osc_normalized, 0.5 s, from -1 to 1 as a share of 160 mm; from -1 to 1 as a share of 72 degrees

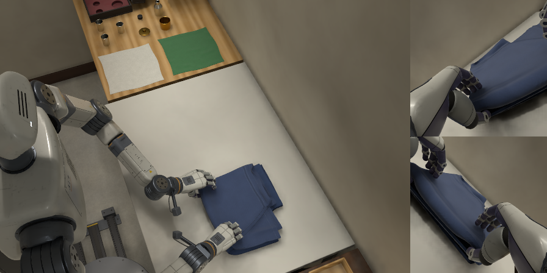R 523 -68 65, 33 18 -93, 81 45 37, 48, tips 15 15 124, 21 78 126, 5 78 125, -12 78 122, -28 80 109. L 507 123 63, 37 5 -93, -92 -12 -38, 48, tips 15 -15 124, 21 -78 125, 4 -78 125, -12 -79 121, -28 -81 109. Base. Camera 306 -608 1559, 15 54 -83, 96 -29 -1

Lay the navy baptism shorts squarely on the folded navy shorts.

[-0.090, -0.005, 0.009, -0.036, 0.075, 0.000, 0.00, 0.000, 0.000, 0.000, 0.000, 0.000, 0.000, 0.000, 0.000, 0.000, 0.000, 0.000, 0.000, 0.000, 0.000, 0.000, -0.094, -0.011, 0.013, -0.010, 0.079, 0.000, 0.01, 0.000, 0.000, 0.000, 0.000, 0.000, 0.000, 0.000, 0.000, 0.000, 0.000, 0.000, 0.000, 0.000, 0.000, 0.000, 0.000, 0.000, 0.000]
